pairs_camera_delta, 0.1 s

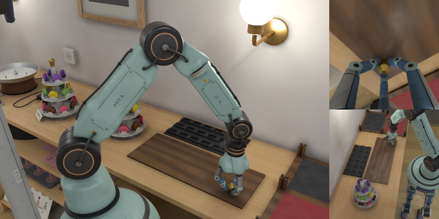R 225 266 1129, 2 88 48, 97 10 -21, 18, tips 0 -17 146, 15 8 146, -15 8 146. Base. Camera 1656, -1 -88 -48

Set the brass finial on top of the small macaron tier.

position x=+0 y=+0 z=+0 grip=-17 thumb thumb_x=+0 thumb_y=+13 thumb_z=-6 index index_x=-15 index_y=-9 index_z=-9 middle middle_x=+15 middle_y=-9 middle_z=-9
